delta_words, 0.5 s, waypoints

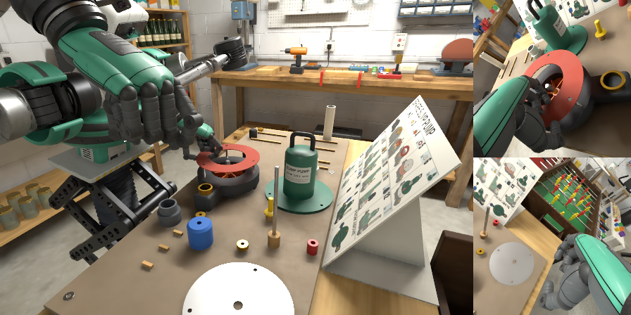R -101 129 294, -1 100 0, 94 1 -34, 25, tips 16 19 106, 17 75 107, 6 43 74, -10 40 66, -21 39 60. L -106 342 697, 3 100 2, -100 3 -9, 19, tips 17 -23 106, 17 -70 108, 6 -44 69, -10 -41 61, -22 -40 55. Base. Camera 1254, -1 43 90, 100 3 0

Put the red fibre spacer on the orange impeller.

R right 0 open 1t500501500i500500500m500500500r500500500l500500500 L down 8 tipaway 0 close 15t500498499i501504499m500500500r500500500l500500500 B500500500
